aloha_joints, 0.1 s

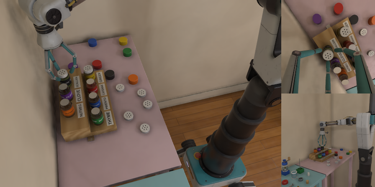R joints 85 38 -91 71 89 -83 -89, 695 -296 137, 0 3 -100, -54 84 3, 52, tips 0 -32 200, 28 16 200, -29 16 200. Torso joints 464. Base. Camera 528 386 796, -14 -60 -79, -98 22 0
[1.476, 0.661, -1.594, 1.244, 1.545, -1.455, -1.554, 0.30, 0.000, -0.032, 0.200, 0.028, 0.016, 0.200, -0.029, 0.016, 0.200, 0.464, 0.000, 0.000, 0.000]

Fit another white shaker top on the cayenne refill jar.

[1.482, 0.662, -1.592, 1.244, 1.548, -1.461, -1.555, 0.30, 0.000, -0.032, 0.200, 0.028, 0.017, 0.199, -0.028, 0.016, 0.200, 0.464, 0.000, 0.000, 0.000]
